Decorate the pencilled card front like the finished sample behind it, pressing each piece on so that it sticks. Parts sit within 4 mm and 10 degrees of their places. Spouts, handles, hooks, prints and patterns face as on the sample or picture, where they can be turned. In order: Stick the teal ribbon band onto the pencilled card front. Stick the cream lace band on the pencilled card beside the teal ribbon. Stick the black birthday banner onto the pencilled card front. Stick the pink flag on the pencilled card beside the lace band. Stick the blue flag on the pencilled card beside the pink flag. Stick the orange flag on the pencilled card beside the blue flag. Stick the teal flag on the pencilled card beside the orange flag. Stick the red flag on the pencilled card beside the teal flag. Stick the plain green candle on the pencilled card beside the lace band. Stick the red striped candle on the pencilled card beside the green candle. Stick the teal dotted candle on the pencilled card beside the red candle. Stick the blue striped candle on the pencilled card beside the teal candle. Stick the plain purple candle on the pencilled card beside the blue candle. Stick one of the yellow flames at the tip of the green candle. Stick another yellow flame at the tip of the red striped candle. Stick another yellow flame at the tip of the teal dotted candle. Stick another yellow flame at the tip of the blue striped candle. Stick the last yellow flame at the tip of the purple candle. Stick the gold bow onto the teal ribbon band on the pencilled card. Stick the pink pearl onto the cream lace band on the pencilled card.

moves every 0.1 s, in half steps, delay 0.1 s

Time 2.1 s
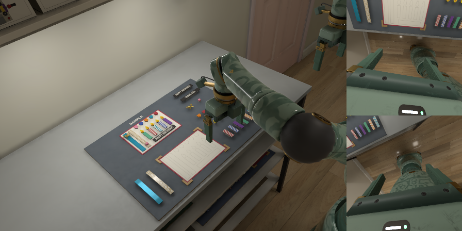C542 R612647464500600501582500557110e671602504 L523669414500600499582500557110e550607348

hold
R501492498 L502492499e507486502
R503478497e503482495 L501478498e518458505
R505462496e506466490 L503460497501500502500e523436508
R505450496502500501500e509456487 L503448497e522430506
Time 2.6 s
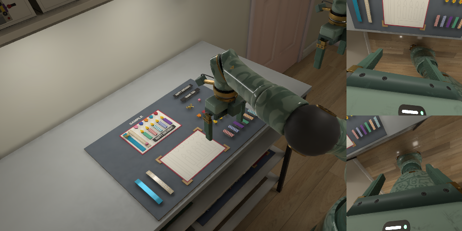C542 R612644464500600501582500557110e671600503 L523666414500600499582500557110e552603349

R501446498e508454483 L501444498e519434507
R498454501500500500500e506458486 L500454500e510444508
R499460502e508460490 L499460502e506450507
R499466502e506464492 L499468502e502454506
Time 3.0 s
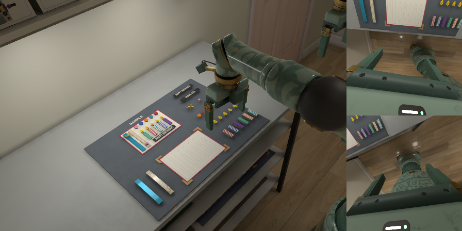C542 R612633463500600501582499557110e673590500 L523655414500600499582501557110e556589350

R499480502e503474497 L501480502e497464505
Le497484505
hold
hold
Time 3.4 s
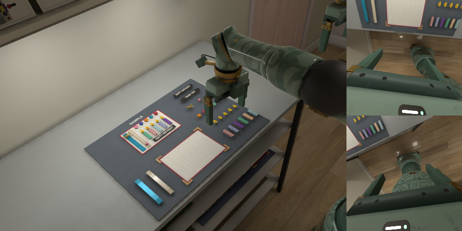C542 R612630464500600501582499557110e674585499 L523652414500600499582501558110e556582352

R502496499498500501500 L500496500500500500500
hold
R500498500500500500500 B501501501
B503506504
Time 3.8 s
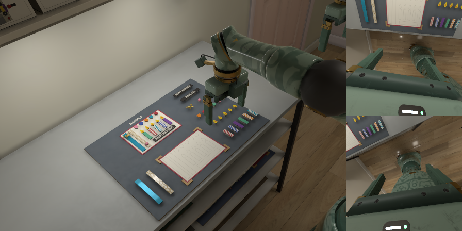C542 R612630464500600500582500557110e674585499 L523652414500600499582501558110e556582352

B507512509
B511519514
B514525519
B517530523
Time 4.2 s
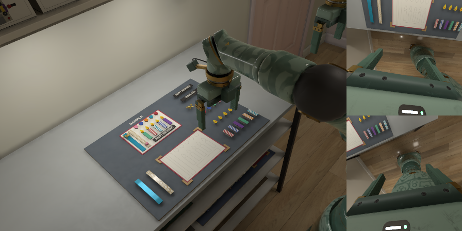C542 R603629462500600501580500560110e666585499 L516652409500600499580501560110e551582349

B519535527
B522540530
B524543533
B525546535
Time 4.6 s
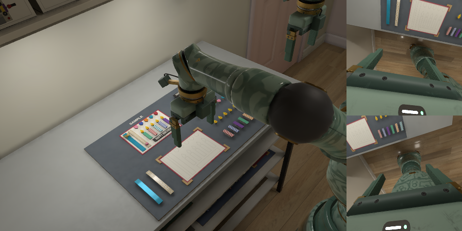C542 R576629453500600501574500567110e633585495 L494652392500600499574501568110e535582334

B526548536
R504498498 B527550537
B526549537
B526548537
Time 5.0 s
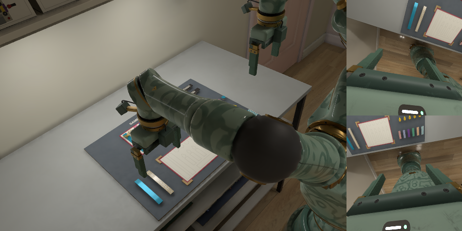C542 R550630441500600501567500574110e607585490 L475652373500600499567501574110e523582321

B525547536
B524545533
B523541530
B521536528
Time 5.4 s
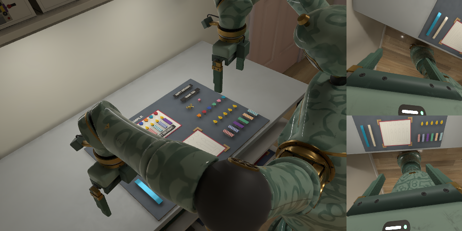C542 R521630423500600501558500581110e568585477 L454652347500600499558500581110e506582299

B518532525
B515527520
B511521516
L504498500 B508514511
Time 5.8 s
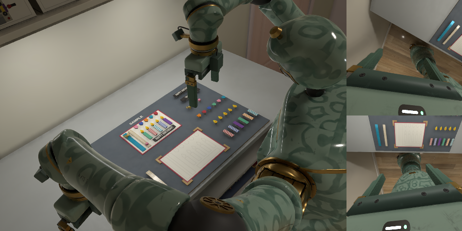C542 R507630413500600501553499585110e553585471 L445652333500600499553500585110e500582290

B505508506
hold
hold
hold
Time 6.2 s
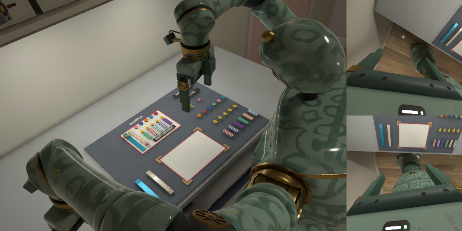C542 R504630411500600501552500585110e547585468 L443652330500600499552501586110e498582285

hold
hold
hold
L502500498500498500500
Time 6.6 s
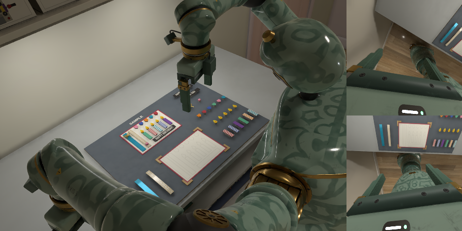C542 R504630411500600501552500585110e547585468 L443652330500600499552501586110e498582285

L501504490502496498500
L499512482506490499500e501520476
L500522472508484497500e501534464
L501532466511480494500e500544456
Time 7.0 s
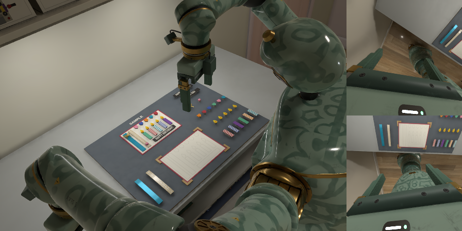C542 R504629411500600500552500585110e547585468 L443654327501600502547498588110e498584283

L503544466511476492500e497556451
L507556469514474490500e496572447
L511570477516474486500e493586449
L513582492517476482500e486596456
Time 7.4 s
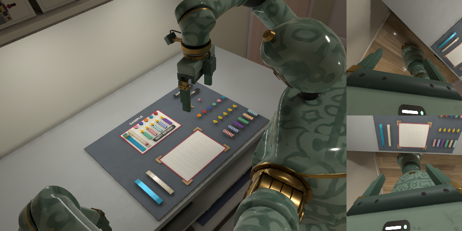C542 R504630411500600500552500585110e547585468 L444664320507599513530486594110e498596273

L517592511515478478500e477608464
L520600531515482478500e469620477
L521602554515492480500e462622495
L521598580513502482500e452622513
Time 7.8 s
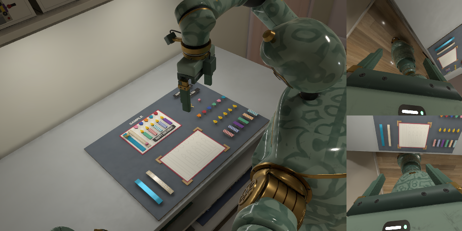C542 R504629411500600500552500585110e547585468 L447685324519595527513471595110e494619265

L522590600508510485500e442620536
L525580619506516489500e435606557
L527562633503522496500e428586580
L532548638498526500500e428566593
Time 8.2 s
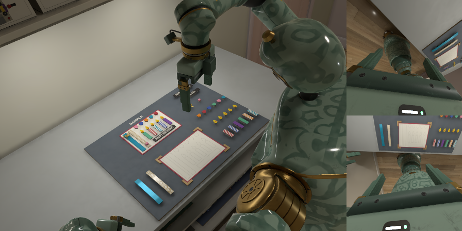C542 R504629411500600501552500585110e547585468 L453705351532590529520464591110e478649276

L534534638495530505500e430546605
L534522628492532513500e436526610
L531512618489532519500e441506613
L529504603489530521500e452492610
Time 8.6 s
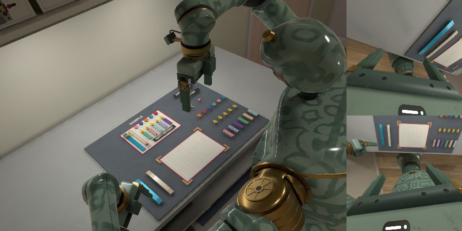C542 R504630411500600501552500585110e547585468 L459710376531593517540470587110e467655294

L524498588488528525500e461480601
L514494571490526527500e471472589
L498492554492526527500e479466574
L488490541494524525500e487464559
